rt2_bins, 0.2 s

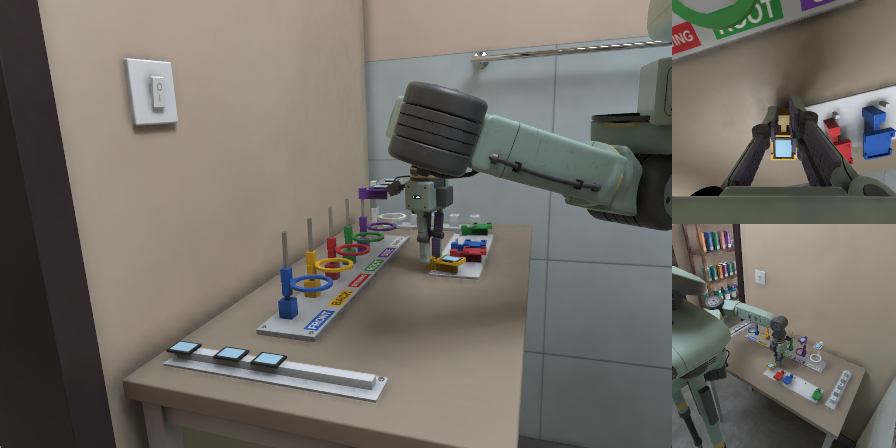R 563 -90 37, 0 0 -100, -20 -98 0, 13. Base. Camera 313 834 324, 42 -88 -22, -90 -42 -5

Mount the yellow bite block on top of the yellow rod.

0 128 128 137 128 128 128 254 128 128 128
